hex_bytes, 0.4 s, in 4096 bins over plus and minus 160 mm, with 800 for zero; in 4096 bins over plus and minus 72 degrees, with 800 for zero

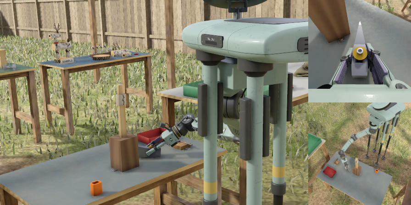R -54 750 2070, -84 53 -8, -10 -1 99, 31. Base. Camera 784, -1 24 97, 100 4 0

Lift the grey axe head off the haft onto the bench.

8007FD800800800800A31800800800
